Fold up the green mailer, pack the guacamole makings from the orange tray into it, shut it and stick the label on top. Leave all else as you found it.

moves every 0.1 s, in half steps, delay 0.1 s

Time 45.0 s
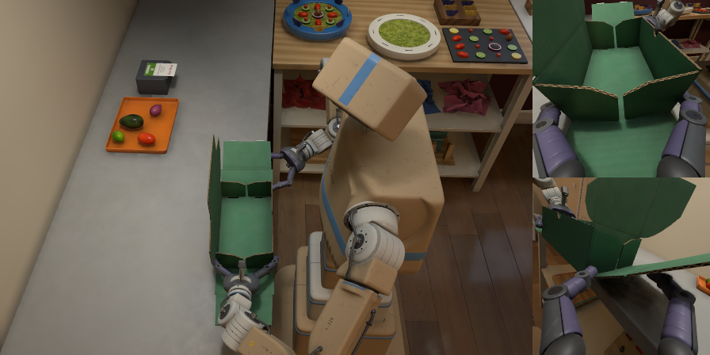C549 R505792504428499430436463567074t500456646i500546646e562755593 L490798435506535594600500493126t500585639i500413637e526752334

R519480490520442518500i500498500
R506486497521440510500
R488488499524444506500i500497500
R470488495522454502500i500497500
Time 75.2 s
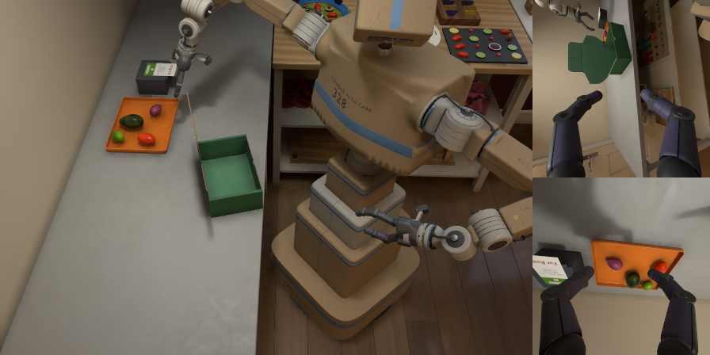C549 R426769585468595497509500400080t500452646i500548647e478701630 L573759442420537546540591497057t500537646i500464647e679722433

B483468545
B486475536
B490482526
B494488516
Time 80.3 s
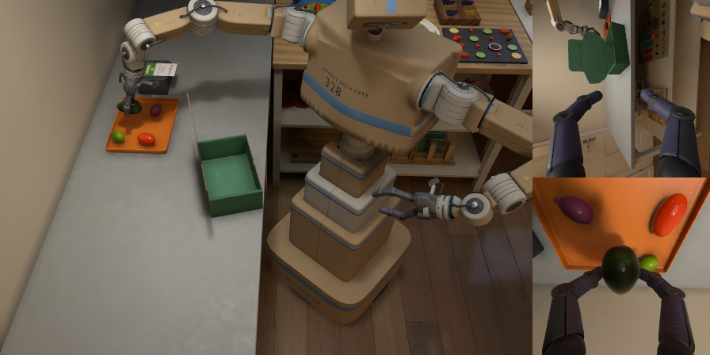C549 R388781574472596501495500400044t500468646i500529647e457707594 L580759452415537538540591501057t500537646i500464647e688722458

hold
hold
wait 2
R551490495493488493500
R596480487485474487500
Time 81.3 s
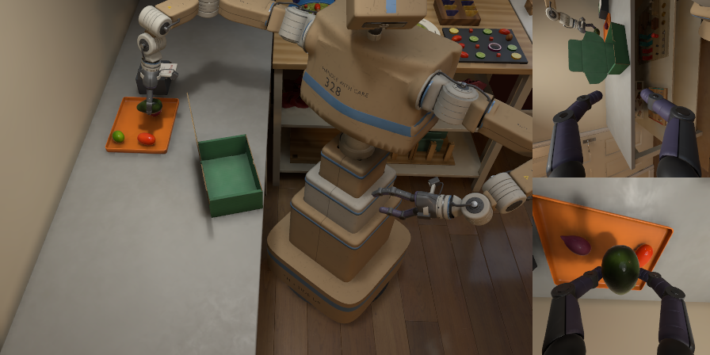C549 R413777570485597482519485403044t500468646i500529647e461705622 L581759452415537538540591501057t500537646i500464647e688722458

R631474478478462480500
R632474481478462480500
R630474480478462480500
R629474478478460480500
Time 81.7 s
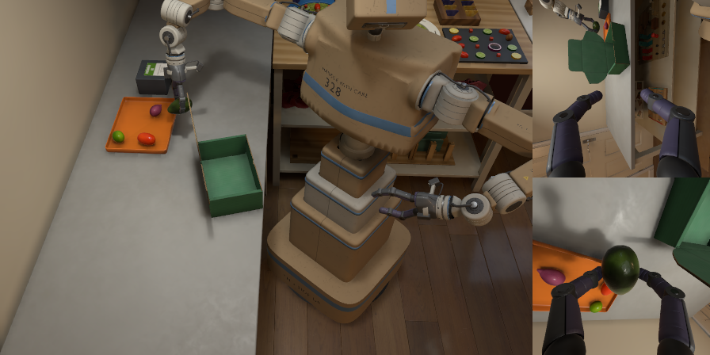C549 R444771564507593465543466416044t500468646i500529647e465710634 L580759452415537538540591501057t500537646i500464647e688722458

R629474478478460480500
R625476476480464480500
R595484449489488487500
R559494411503518494500
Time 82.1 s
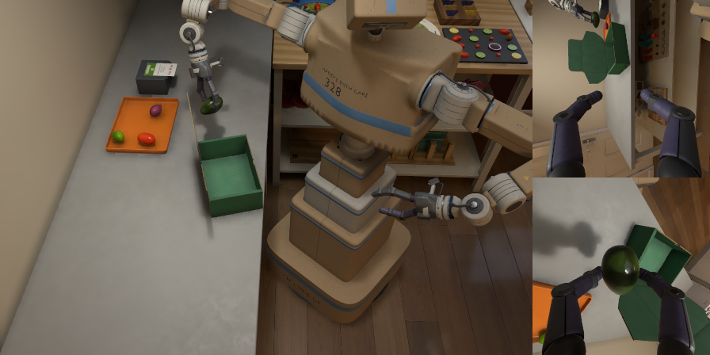C549 R466768559524587457555451432044t500468646i500529647e467712638 L580759452415537538540591501057t500537646i500464647e688722458

R531500382510540501500e461444402
R520504371514548505500e462432368
R519504369515552507500
R519506367515554507500
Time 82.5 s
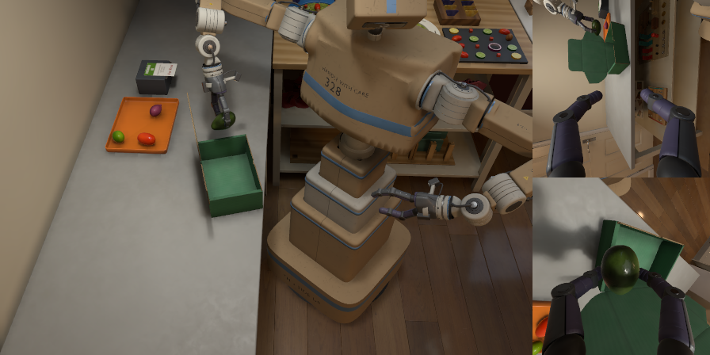C549 R472769531508592461531461413044t500468646i500529647e459699612 L580759452415537538541591501057t500537646i500464647e688722458

R517506367513554507500t500508498i500491498
R515508367513554507500
R510534391509542507500e543494345
R504570420506526505500e533528385
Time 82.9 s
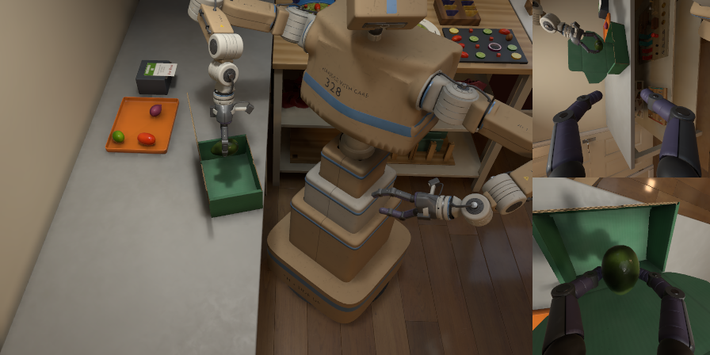C549 R474771508493595470502471404044t500469646i500529647e465693575 L581759452415537538540591501057t500537646i500464647e688722458

R491600445502512502500e515556423
R486614460
R488594475
R493556487
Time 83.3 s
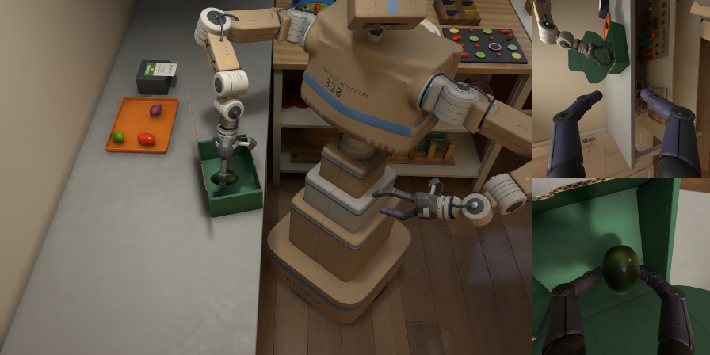C549 R472792496490596474495473404044t500469646i500529647e467705563 L581759452415537538540591501057t500537646i500464647e688722458

R499528494
R500514498t500506499i500492498
Rt500502499i500497499
Rt500499500i500501500
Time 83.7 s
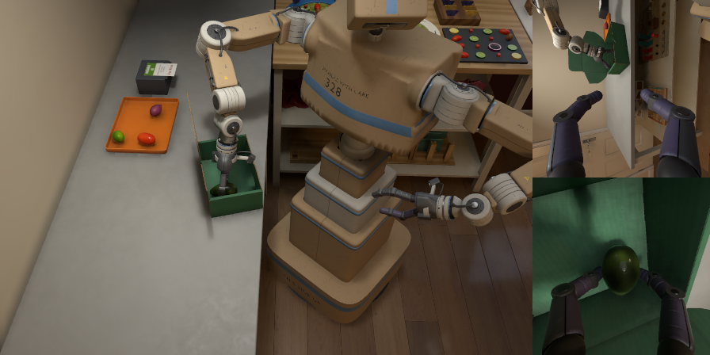C549 R472798495489596473495473404044t500469646i500529647e467709561 L581759452415537538540591501057t500537646i500464647e688722458

Rt500497500i500503500
Rt500496500i500504500
Rt500495500i500506500
Rt500498500i500504500
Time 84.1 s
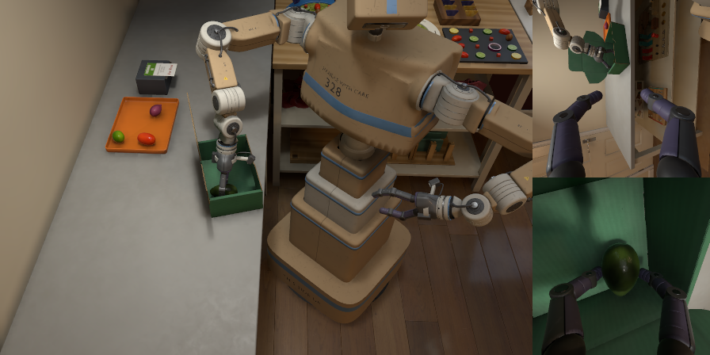C549 R472798494489596473495472404051t500465646i500533647e467708562 L581759452415537538540591501057t500537646i500464647e688722458

hold
hold
R501480508
R505454515
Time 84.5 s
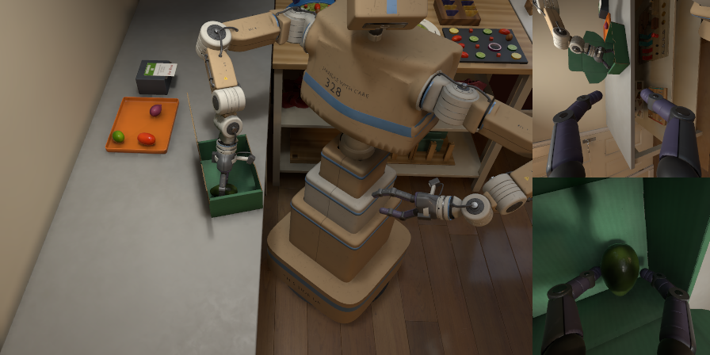C549 R472797495489596473495472404056t500463646i500536647e467708562 L581759452415537538540591501057t500537646i500464647e688722458

R508418525
R513394533t500502500i500498500e501432532
R511392549500498500500t500504499i500495499e500430546
R508408563502494502500t500502500i500498500e494442558
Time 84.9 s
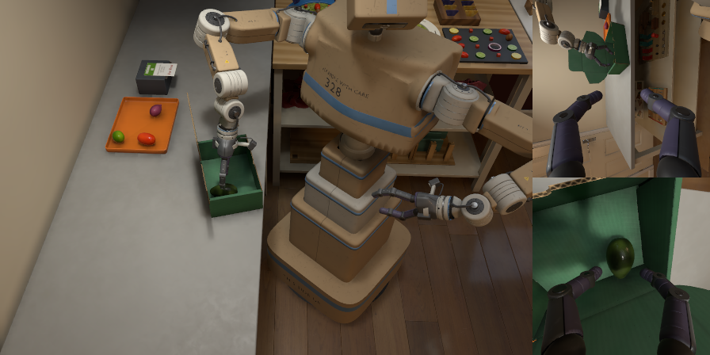C549 R474780500489595472496472404054t500464646i500535647e466695570 L581759452415537538540592501057t500537646i500464647e688722458

R499442590504484502500e485466577
R491470616506476503500
R487492631508472503500
R485496633508472505500
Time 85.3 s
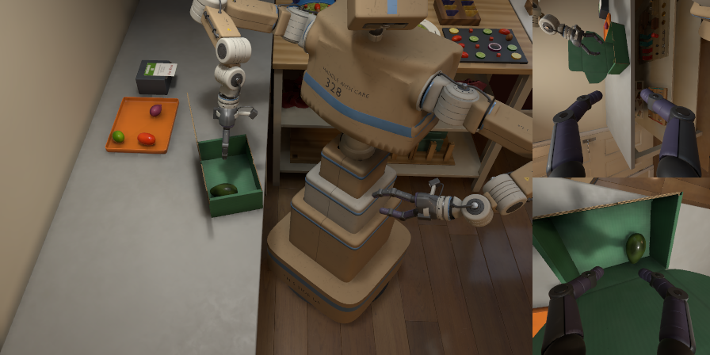C549 R473770519490596473508474404051t500466646i500534647e462691591 L581759452415537538540592501057t500537646i500464647e688722458

R487496633508472505500e496502622
R487496631508472505500e506508627
R469498618508468505500e511528618
R444504605510464505500e510548605
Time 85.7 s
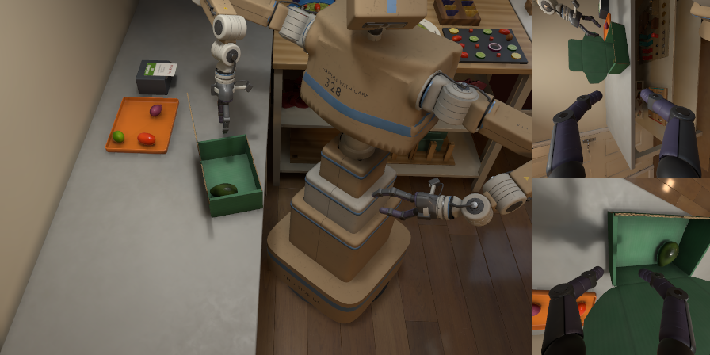C549 R470770546492596475528478407051t500466646i500534647e462695617 L581759452415537538540592501057t500537646i500464647e688722458

R417508590510462505500e512548582
R400512579510460505500
R390512574509460507500
R390512574509460509500
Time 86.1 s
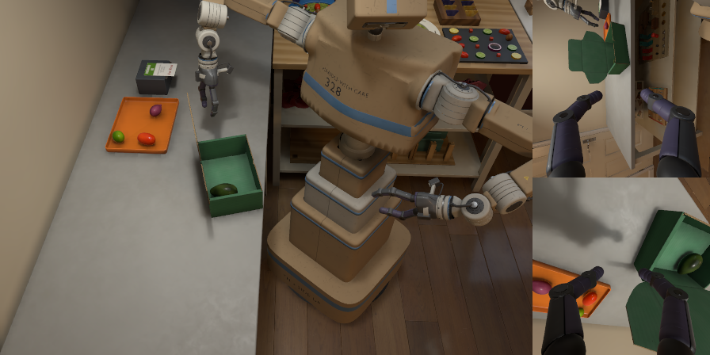C549 R453772563495597478554484417051t500466646i500534647e464704631 L581759452415537538540591501057t500537646i500464647e688722458

R388512574509460509500
R391512572509460509500
R389512572509458511500e494482479
R389512572511460511500e488480463
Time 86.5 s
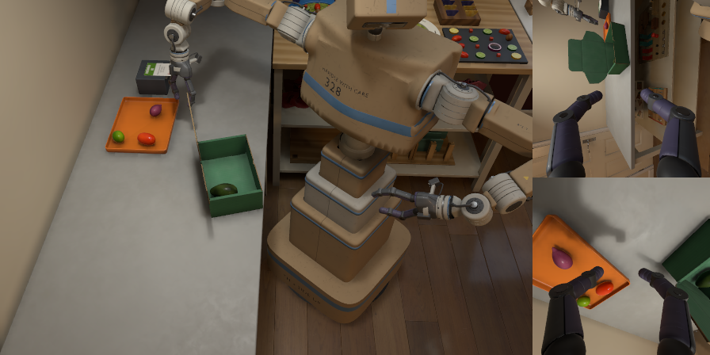C549 R430775578497598482576490436051t500466646i500534647e464704631 L580759452415537538540591501057t500537646i500464647e688722458

R393508570509462511500e483484450
R397510566509462509500e479486430
R429506547507474509500
R463500525505486507500
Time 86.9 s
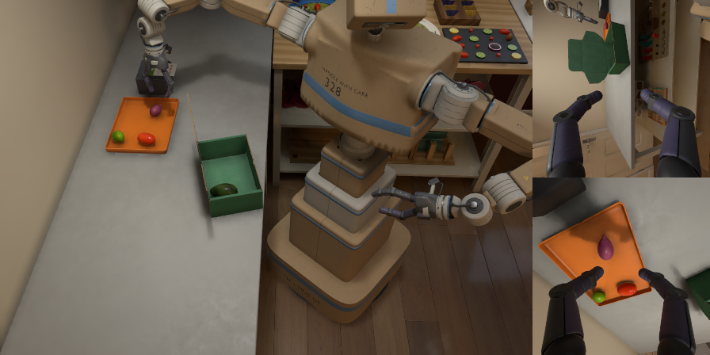C549 R408777592497599486591497458051t500466646i500534647e460701619 L580759452415537538540591501057t500537646i500464647e688722458

R489496511
hold
hold
hold
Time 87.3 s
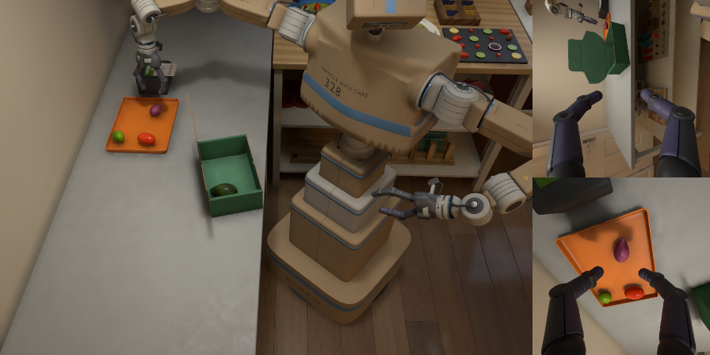C549 R406777593495599487592499461051t500466646i500534647e460701617 L580759452415537538540591501057t500537646i500464647e688722458

R500532498
R498568496
R498584496
R500580496e490552501
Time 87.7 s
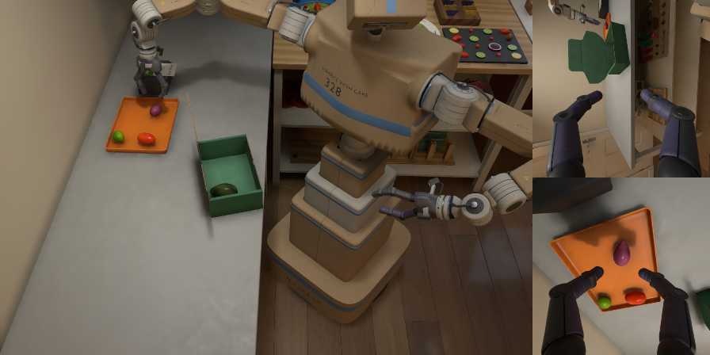C549 R405787593495599488592499461051t500466646i500534647e459707617 L580759452415537538540591501057t500537646i500464647e688722458

R500568496e490550497
R500554500t500505500i500495500e493538493
R500528500e496520496
Rt500505500i500495500e498508498 Le496500496
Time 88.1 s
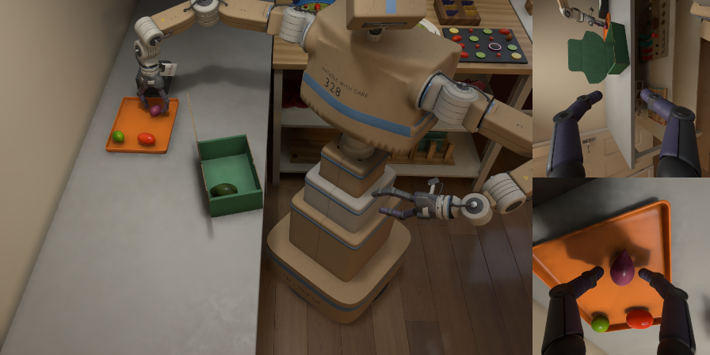C549 R405801592495599488592500461045t500469646i500531647e458715616 L580759452415537538540591501057t500537646i500464647e688722458

Rt500505500i500495500
Rt500505500i500495500
Rt500505500i500495500
Rt500505500i500495500
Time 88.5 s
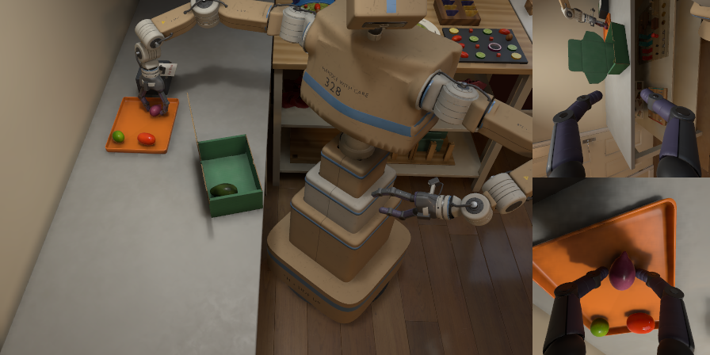C549 R405801592495599487592500461035t500474646i500526647e458715617 L580759452415537538540591501057t500537646i500464647e688722458

Rt500502499i500496499
Rt500505498i500491497
Rt500506498i500489497
Rt500507498
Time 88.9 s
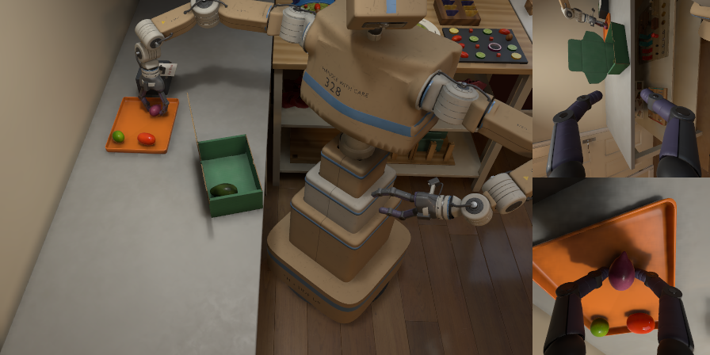C549 R405801592495599487592500461033t500475646i500524646e458715617 L580759452415537538540591501057t500537646i500464647e688722458

hold
R502494500
R502482500
R502464500
R504428502
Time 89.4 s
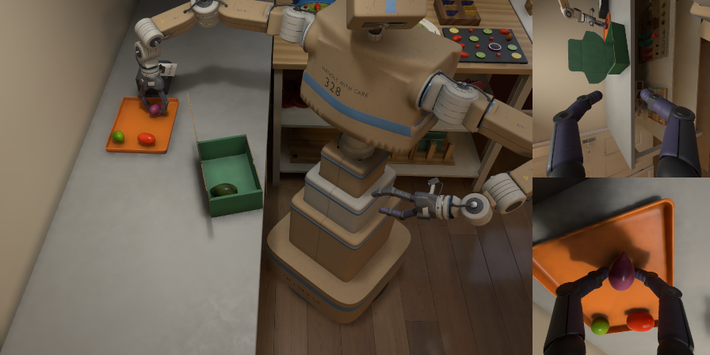C549 R405796592495599487592500461033t500475646i500524646e458713617 L580759452415537538540591501057t500537646i500464647e688722458

R505402507
R505420507
R504462502500500500500
R502488500
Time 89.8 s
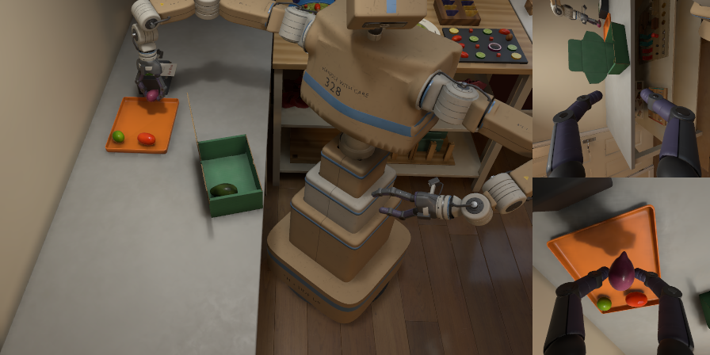C549 R405783593495599487592500461033t500475646i500524646e459707618 L581759452415537538540591501057t500537646i500464647e688722458

hold
hold
hold
R545490474498502500500
R587482448496504500500
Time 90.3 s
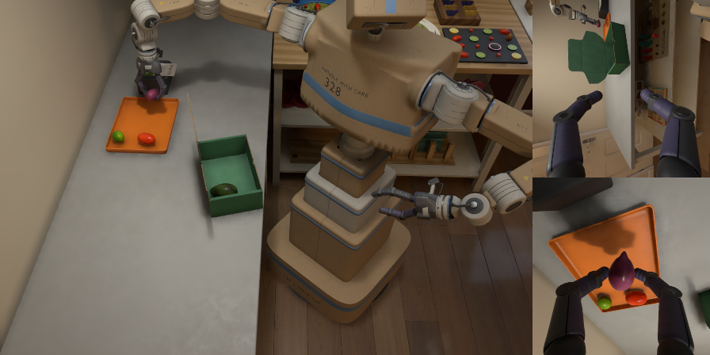C549 R408783591495599487592499461033t500475646i500524646e460707620 L580759452415537538541591501057t500537646i500464647e688722458

R609474436494506501500e526500569
R611474434492506501500
R615478431492506499500
R611478432492506499500
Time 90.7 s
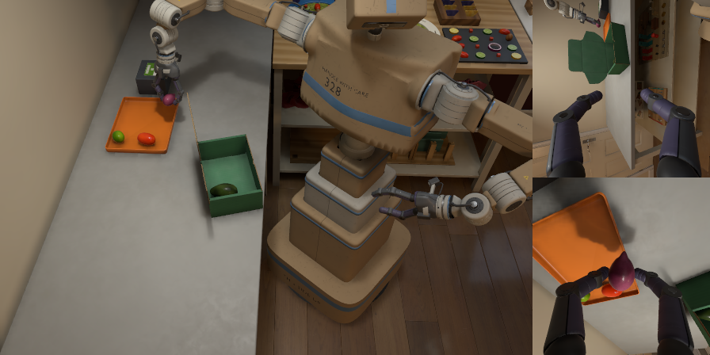C549 R430779577492598483590500457033t500475646i500524646e464709632 L581759452415537538540591501057t500537646i500464647e688722458

R611478432492506497500
R613478432492506497500e498472484
R611478434494504497500e495456471
R609476432494504497500
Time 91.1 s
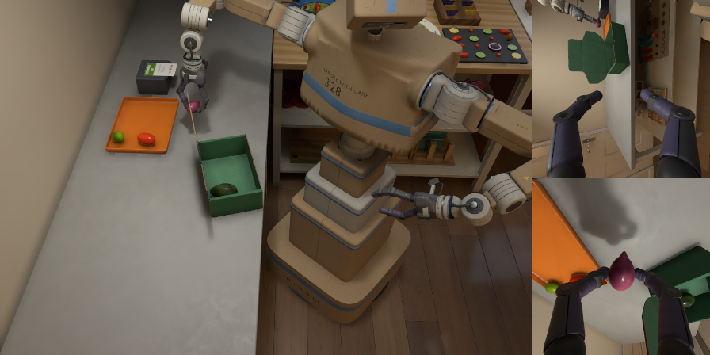C549 R452775563491597479588498453033t500475646i500524646e464704629 L580759452415537538540591501057t500537646i500464647e688722458

R600480423492506497500
R583486411492506497500
R556494395494504497500
R532498380494504497500
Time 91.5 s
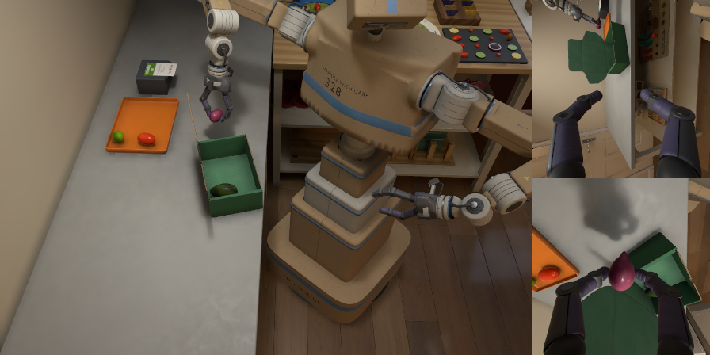C549 R469772544490597476586496450033t500475646i500524646e461694611 L581759452415537538540591501057t500537646i500464647e688722458

R520502373494504497500e502476378
R516506373494504499500e512482377
R508536398494502501500e506518398
R501574426
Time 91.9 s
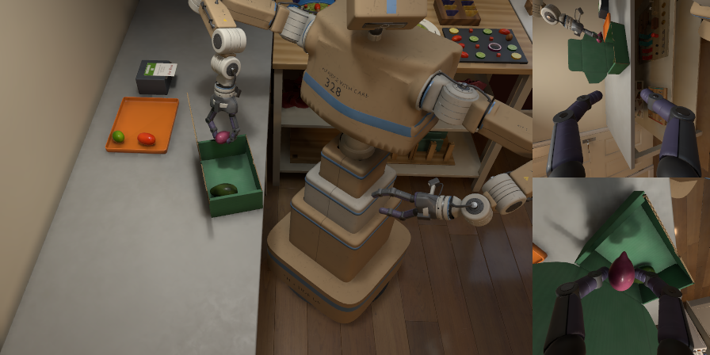C549 R471774522490596474585495448033t500475646i500524646e462692587 L581759452415537538540591501057t500537646i500464647e688722458

R493604451496500500500
R488612463
R490586477
R495554487
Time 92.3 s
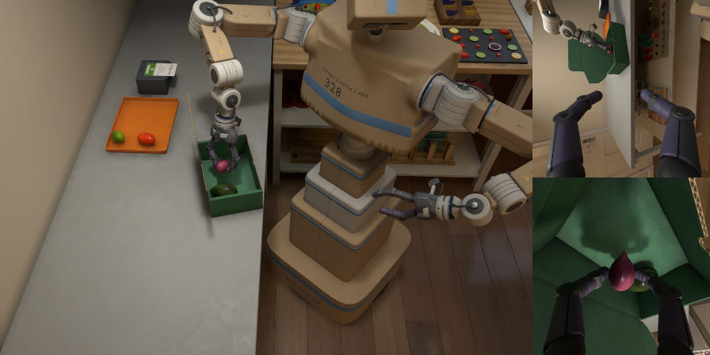C549 R470796511490596473585494448033t500475646i500524646e461706576 L581759452415537538540591501057t500537646i500464647e688722458

R498526496
R498512498t500506499i500492498
R500504500t500502499i500497499
Rt500499500i500501500
